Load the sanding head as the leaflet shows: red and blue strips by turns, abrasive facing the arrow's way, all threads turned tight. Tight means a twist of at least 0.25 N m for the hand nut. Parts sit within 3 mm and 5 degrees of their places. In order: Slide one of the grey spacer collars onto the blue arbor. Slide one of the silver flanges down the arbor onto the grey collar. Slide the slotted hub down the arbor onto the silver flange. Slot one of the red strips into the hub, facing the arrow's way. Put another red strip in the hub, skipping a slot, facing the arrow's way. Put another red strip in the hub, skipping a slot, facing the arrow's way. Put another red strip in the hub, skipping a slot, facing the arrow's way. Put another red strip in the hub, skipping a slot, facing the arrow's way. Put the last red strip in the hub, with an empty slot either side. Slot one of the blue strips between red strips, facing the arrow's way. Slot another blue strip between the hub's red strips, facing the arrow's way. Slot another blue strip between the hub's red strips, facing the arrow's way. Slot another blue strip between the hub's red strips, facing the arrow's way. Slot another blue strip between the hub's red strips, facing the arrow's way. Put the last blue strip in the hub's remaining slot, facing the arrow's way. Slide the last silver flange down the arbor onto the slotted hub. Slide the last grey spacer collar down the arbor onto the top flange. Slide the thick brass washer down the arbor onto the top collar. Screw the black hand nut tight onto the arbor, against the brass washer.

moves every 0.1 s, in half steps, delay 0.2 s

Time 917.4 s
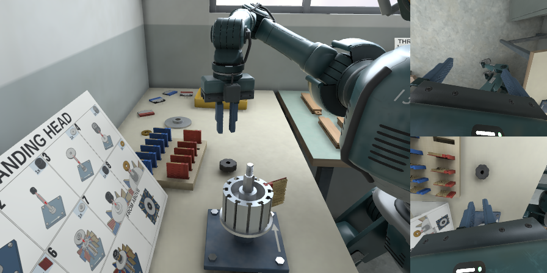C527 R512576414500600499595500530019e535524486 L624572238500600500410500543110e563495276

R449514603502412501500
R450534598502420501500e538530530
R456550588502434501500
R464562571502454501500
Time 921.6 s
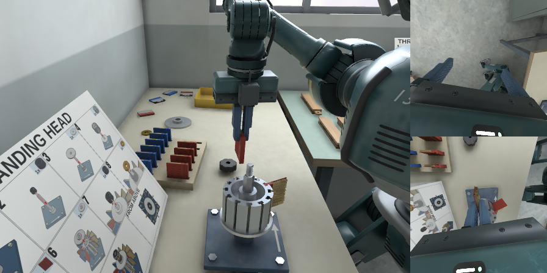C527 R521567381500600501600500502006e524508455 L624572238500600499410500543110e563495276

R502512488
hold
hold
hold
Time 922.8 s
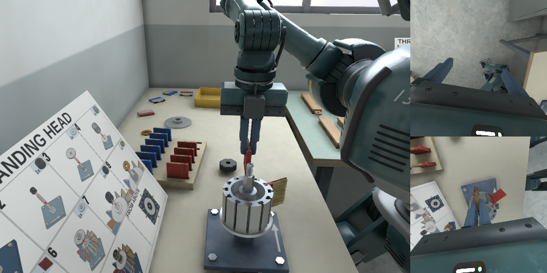C527 R522570377500600500600500494006e523508451 L624572238500600499410500543110e563495276

hold
hold
R500518500
R500538500501498498500e494508495
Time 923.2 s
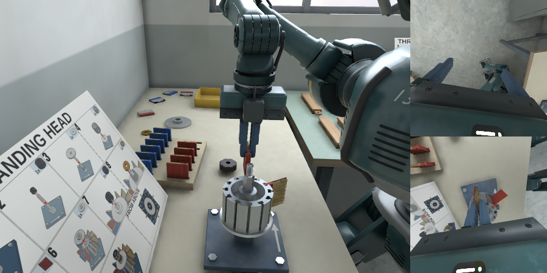C527 R522572377500600500600500494006e522508451 L624572238500600500410500543110e563495276

R499550502
R499550502500498500500
R502542501
R502530501500498500513
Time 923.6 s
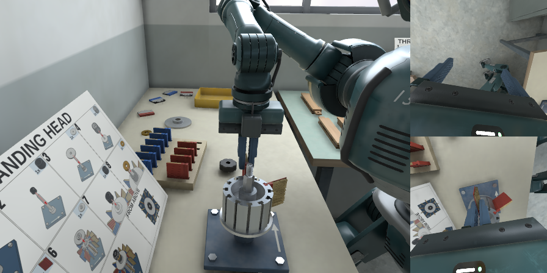C527 R522580377500600500600500495006e521510450 L624572238500600500410500543110e563495276

R500516500
hold
hold
R500496500
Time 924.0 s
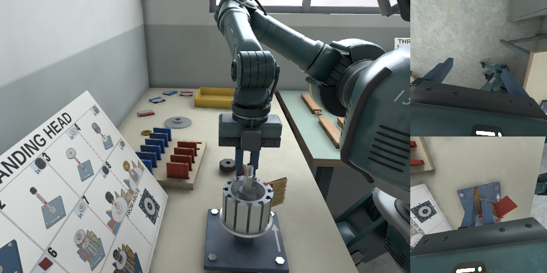C527 R522586377500600500600500496019e519513450 L624572238500600499410500543110e563495276

R500482500
R498468503500498500500
R489454517500486500500
R479452539500470500500
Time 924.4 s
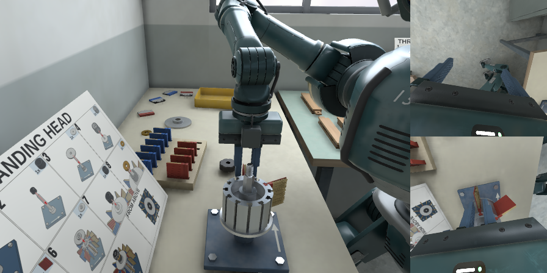C527 R522583377500600500600500497019e519513450 L624572238500600499410500543110e563495276

R461470571500444500500
R445494597501422498500e522538591
R438504609501414498500e529546595
R440504611500412500500e534548589
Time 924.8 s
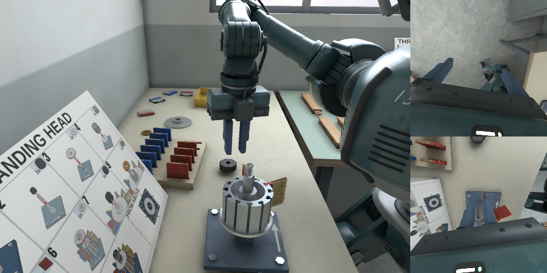C527 R514575392500600500593500536019e524516466 L624572238500600500410500543110e563495276

R440506611500410500500e539548580
R440512611500412500500e539544564
R443526603500424500500
R448542591502440501500
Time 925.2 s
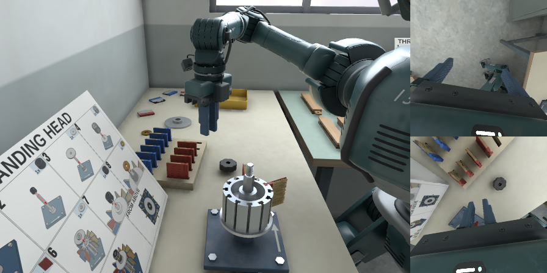C527 R502576413500600499558501582019e530524480 L624572238500600500410500543110e563495276

R457558576503458500500
R468564556503474500500
R478552537502486501500
R487532523500492500500
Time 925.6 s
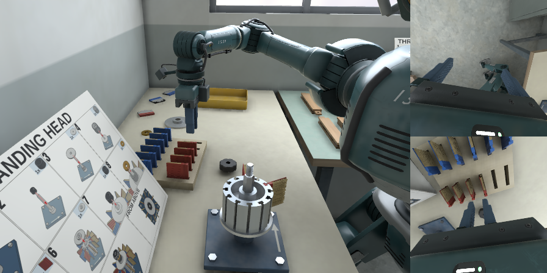C527 R491588433500600500519500598019e537536491 L624572238500600500410500543110e563495276

R494516511
hold
hold
hold
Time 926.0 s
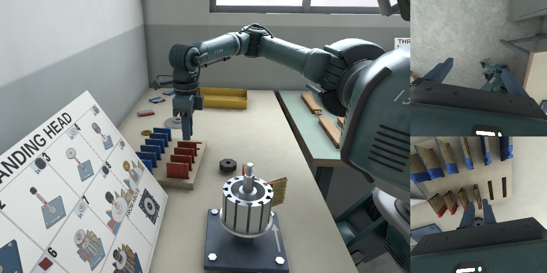C527 R489593436501600500516500599019e538538492 L624572238500600500410500543110e563495276

hold
R500516500
R501532498
R503536500499500502500
R503530500499498502481
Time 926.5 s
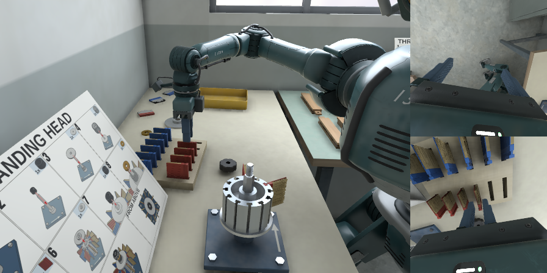C527 R489596436500600500516500599019e538539492 L624572238500600499410500543110e563495276

R500516500
hold
hold
R500500500
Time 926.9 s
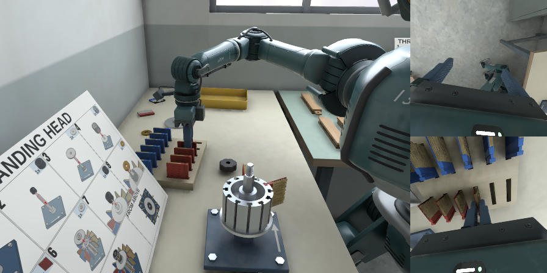C527 R489600436500600500515500599006e538540493 L624572238500600499410500543110e563495276

hold
R500498500
R500484500e500486497
R500468500
R500452500
R501438498501502498500
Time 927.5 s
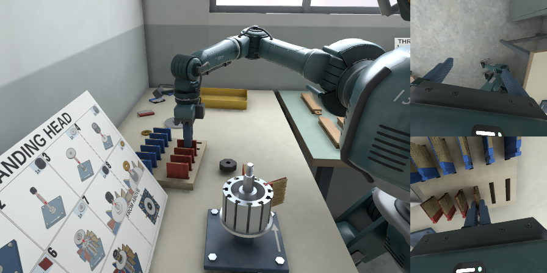C527 R489598436500600500515500599006e538539493 L624572238500600499410500543110e563495276

R503416487
R508404468500504500500
R518418433500510500500
R528438404500514500500e462454449
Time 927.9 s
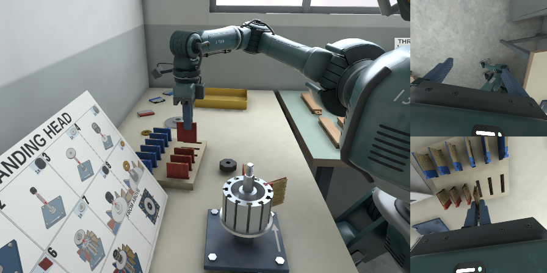C527 R490579433500600500517500599006e537533490 L624572238500600499410500543110e563495276

R533452388502516501500e457448435
R534462384500520500500e456452427
R534478381498522499500e457460419
R535490379498524499500e460464412
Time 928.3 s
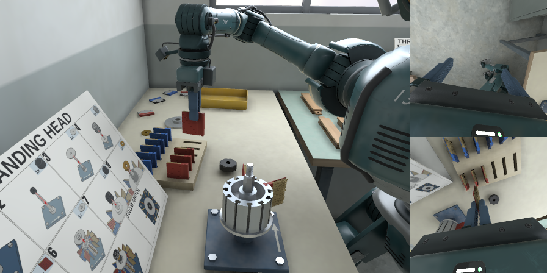C527 R496569413499600501527499596006e531525481 L624572238500600499410500543110e563495276

R535498379499526502500
R535502382499526502500
R530504398497522500500
R524508419499516502500
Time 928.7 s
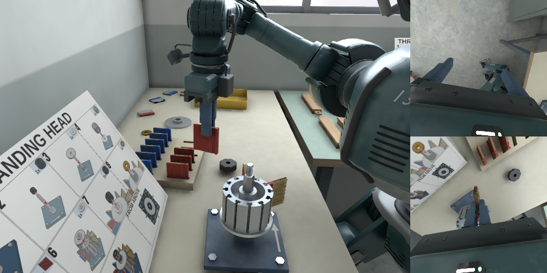C527 R504566386499600501545500589006e522516461 L624572238500600499410500543110e563495276

R514512447500512500500e492490453
R507514472
R503510490497502500500
hold
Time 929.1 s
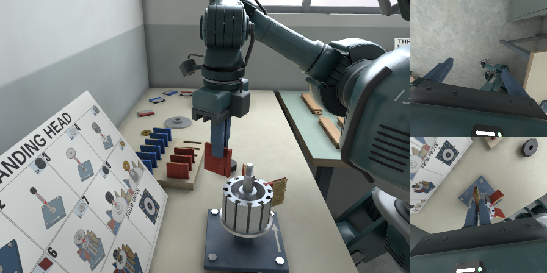C527 R509568371500600501555499584006e518513445 L624572238500600499410500543110e563495276

R499500502
hold
hold
hold
hold
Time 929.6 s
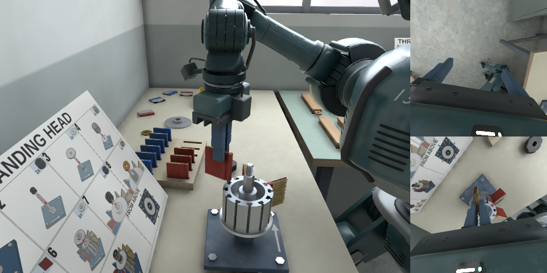C527 R509569370499600500555500584006e518513444 L624572238500600500410500543110e563495276

R500502500
R501508498
R501512498
R500510500
R500508500
hold
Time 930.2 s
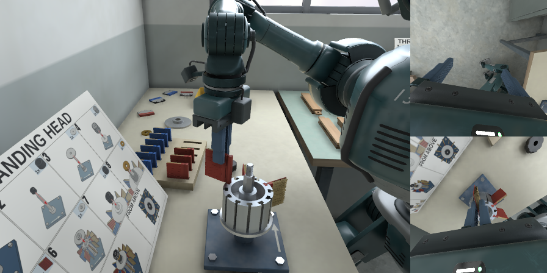C527 R509571370499600500555500584006e517514444 L624572238500600500410500543110e563495276

R500500500501500498500
hold
R500500500
R500510500
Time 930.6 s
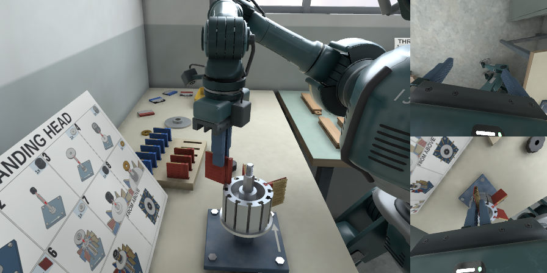C527 R509572370500600500555500584006e517514444 L624572238500600499410500543110e563495276

R500526500
R500542500
R500552500
R502548501
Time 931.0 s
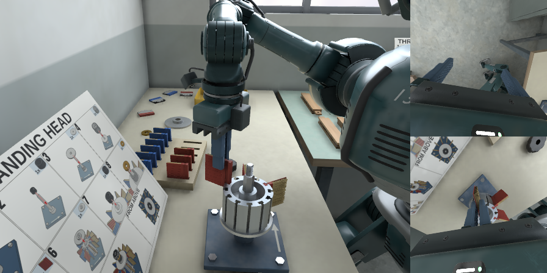C527 R509574370500600500555500584006e516516444 L624572238500600499410500543110e563495276

R500536500
R502522501500500500513
hold
hold
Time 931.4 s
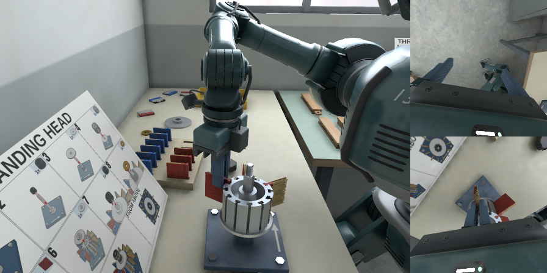C527 R509585370500600500555500584006e514521444 L624572238500600499410500543110e563495276

hold
R498490499
R498472499
R494458513500496500500e513478516
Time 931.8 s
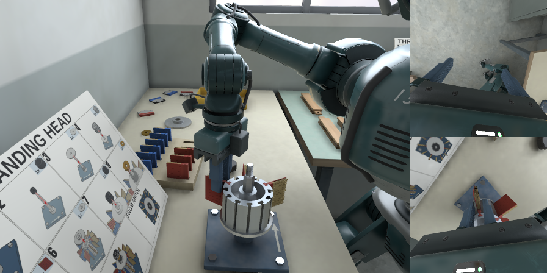C527 R509585370500600500555500584019e514521444 L624572238500600499410500543110e563495276

R486452540500490500500
R473464573500482500500
R460486604500474500500
R454502622500470500500
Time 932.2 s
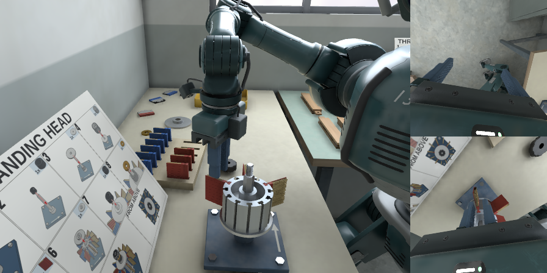C527 R507576376500600500550500586019e518518452 L624572238500600500410500543110e563495276

R453506629501468498500e538528600
R455514623501470498500e541530589
R456530616500474500500e540538578
R462550602500480500500e534540560
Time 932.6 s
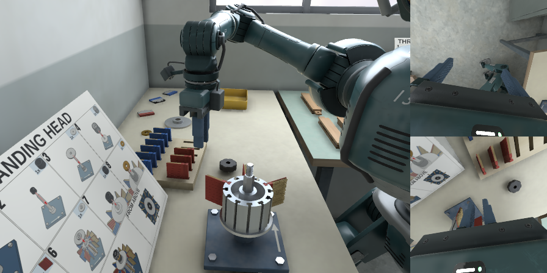C527 R498576399500600500532500595019e523523470 L624572238500600500410500543110e563495276

R471566582503488500500
R479562558503492500500
R487546536
R492528519
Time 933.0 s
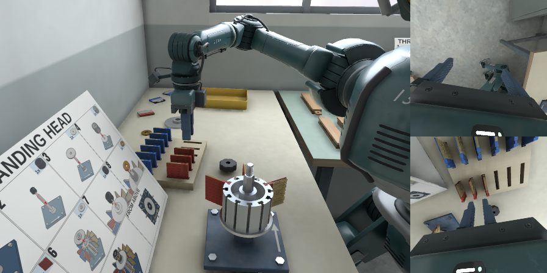C527 R489588423500600500517500599019e532533485 L624572238500600500410500543110e563495276

R497510508
hold
hold
hold
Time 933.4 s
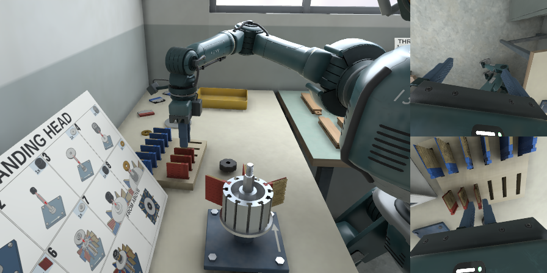C527 R488593427500600500516500599019e532535486 L624572238500600500410500543110e563495276

hold
R500516500
R500532500
R500536500
R500528500499498502481
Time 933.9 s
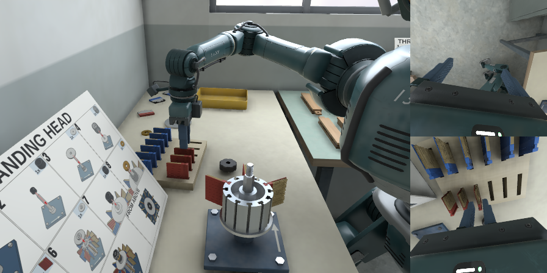C527 R488595427500600500516500599019e532535486 L624572238500600500410500543110e563495276

R501516498
R500506500500500500500
R500500500
hold
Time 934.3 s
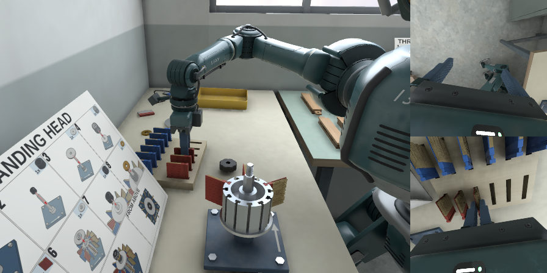C527 R488600427500600500515500599006e532537487 L624572238500600499410500543110e563495276

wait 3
R500498500
R500484500
R500466500
R500448500
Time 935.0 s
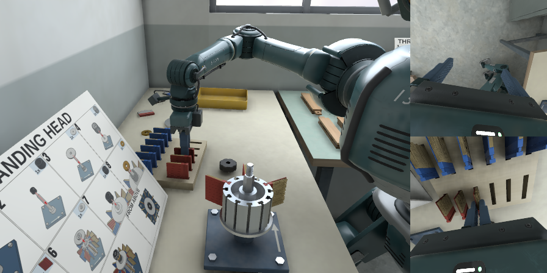C527 R488600427500600500515500599006e532537487 L624572238500600499410500543110e563495276

R500432497e504470495
R503414480500496500500e497460485
R512404456500492500500e487456472
R520418424501484498500e472456452
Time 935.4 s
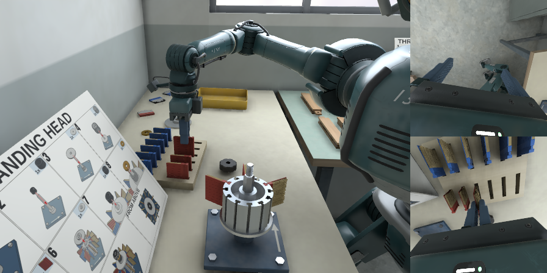C527 R488589427500600500515500599006e533533486 L624572238500600499410500543110e563495276

R527438396501478498500e461458436
R534456381500474500500e457464422
R536466375500472500500e459466414
R535482377498470499500e462472406
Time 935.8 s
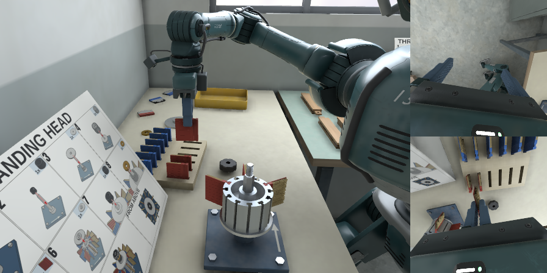C527 R493570408500600501501499600006e525522472 L624572238500600499410500543110e563495276

R534494374498466499500
R535502372497466500500
R535504377499466502500
R530504391499470502500e487494400
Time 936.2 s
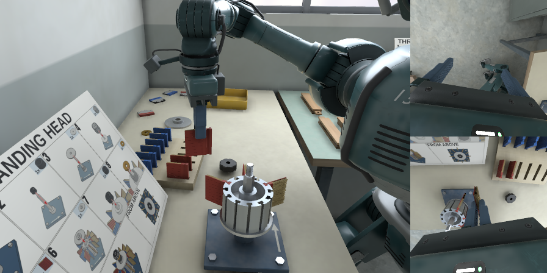C527 R501566380500600501477499597006e517517449 L624572238500600499410500543110e563495276

R524506412500476500500e495496419
R515510443498484499500e497502449
R507514469497490500500
R500510490
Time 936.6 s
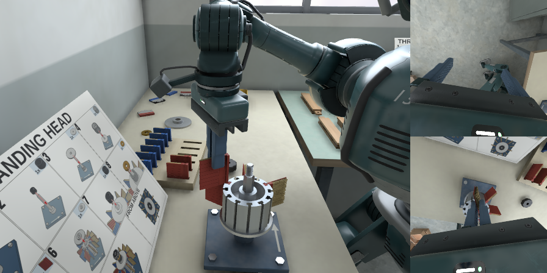C527 R508568358500600501457499590006e515517431 L624572238500600499410500543110e563495276

R501504498
hold
hold
hold
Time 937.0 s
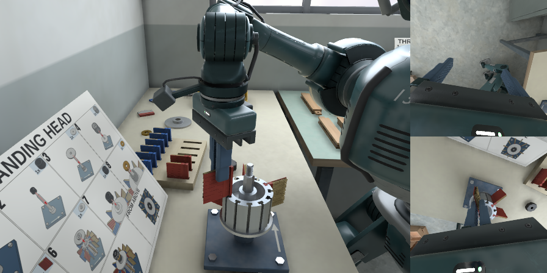C527 R508569355500600500455500589006e515517430 L624572238500600499410500543110e563495276

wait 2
R500502500
R500508500
R499512502
R499510502
R500508500
R500504500
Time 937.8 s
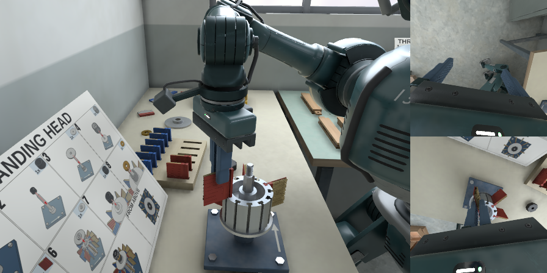C527 R508571355500600500455500589006e514518430 L624572238500600500410500543110e563495276

hold
hold
R500516500
R500536500
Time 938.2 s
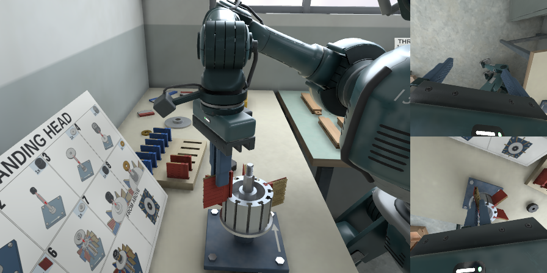C527 R508572355500600500455500589006e514519430 L624572238500600500410500543110e563495276

R500550500500498500500
R500552500
R500542500500498500500
R502530501500498500513
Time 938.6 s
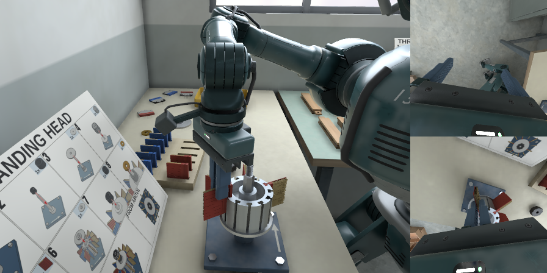C527 R508580355500600500454500589006e513522430 L624572238500600500410500543110e563495276

R503514500
R500504500
hold
R500498500
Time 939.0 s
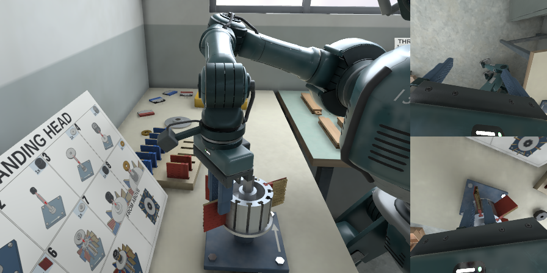C527 R508585355500600500453500588019e512525430 L624572238500600499410500543110e563495276

R500484500
R499468502500502500500
R495454516500506500500
R487450538500514500500
R473470573500524500500e512480568
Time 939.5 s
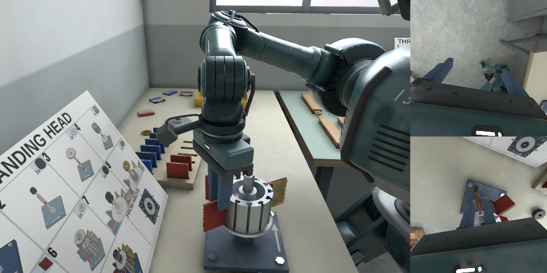C527 R508582356500600500454500589019e512524430 L624572238500600500410500543110e563495276

R463492604500534500500
R460502617500538500500
R459504618501540498500
R459506618503540500500
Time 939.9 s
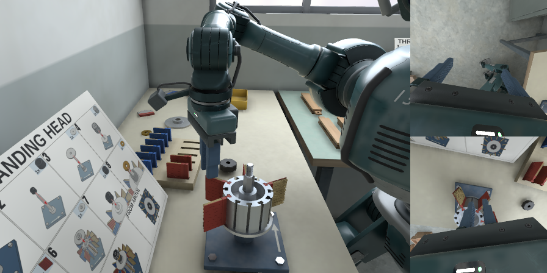C527 R503575371500600500470500595019e515520445 L624572238500600500410500543110e563495276

R459510616502538501500e534512589
R464526607500532500500e534518579
R468544595501526498500e529528564
R474558577501516498500e521532547
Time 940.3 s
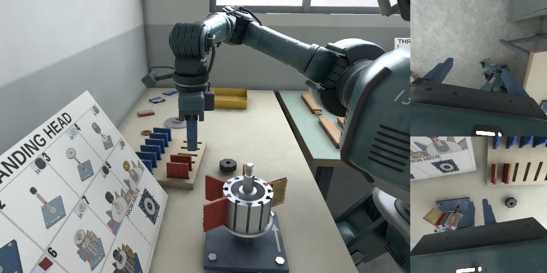C527 R494577397500600500500500600019e521523466 L624572238500600500410500543110e563495276

R479560558502510501500
R486550540502506501500
R491532524
R497514510
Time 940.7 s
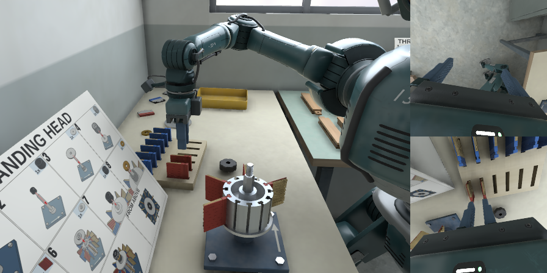C527 R488588414500600500514500599019e526530478 L624572238500600500410500543110e563495276

R500504503
R500500500
hold
hold
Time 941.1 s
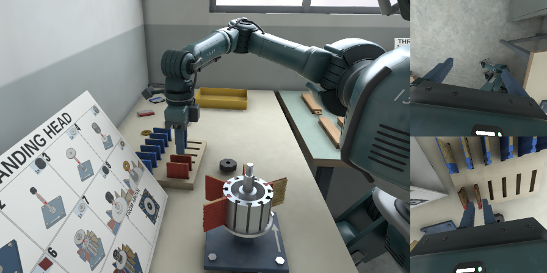C527 R487593417500600500515500599019e527532480 L624572238500600500410500543110e563495276

hold
R500516500
R500534500
R500538500
R500528500500500500481
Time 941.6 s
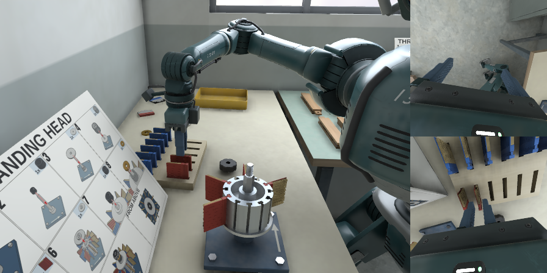C527 R486596417500600500515500599019e526534480 L624572238500600500410500543110e563495276

R501516498
hold
R500500500
hold
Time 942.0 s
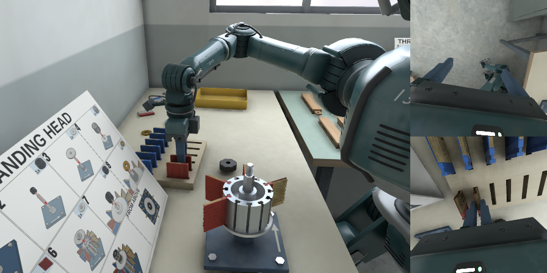C527 R486600417500600500515500599007e526535480 L624572238500600499410500543110e563495276

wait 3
R500498500
R500484500
R500466500
R500450500
